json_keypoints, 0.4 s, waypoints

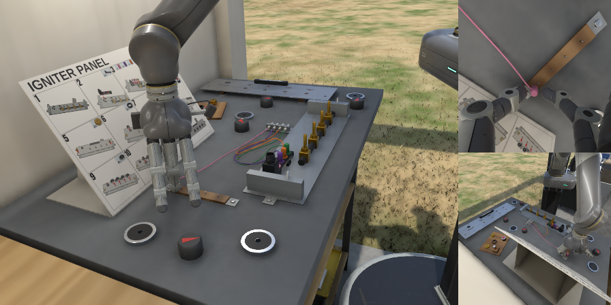R 717 134 32, 2 5 -100, -28 96 4, 23, tips 0 -24 176, 30 122 159, 0 22 178, -30 123 158. Base. Camera 538 795 428, 8 -89 -46, -100 -5 -8
{"arm": {"points": [714.3, 128.0, 152.2, 723.0, 113.8, 31.5, 711.2, 154.9, 33.4], "thumb": [0.0, -24.2, 175.9], "index": [30.3, 122.4, 159.1], "middle": [0.0, 21.8, 178.0], "ring": [-30.3, 123.3, 158.4]}, "base": [0.0, 0.0, 0.000]}

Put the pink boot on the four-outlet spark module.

{"arm": {"points": [713.1, 127.3, 151.9, 720.5, 117.9, 31.3, 711.4, 149.5, 32.8], "thumb": [0.0, -19.2, 175.9], "index": [30.3, 124.4, 157.1], "middle": [0.0, 16.8, 178.0], "ring": [-30.3, 124.9, 157.2]}, "base": [0.3, 0.0, 0.000]}
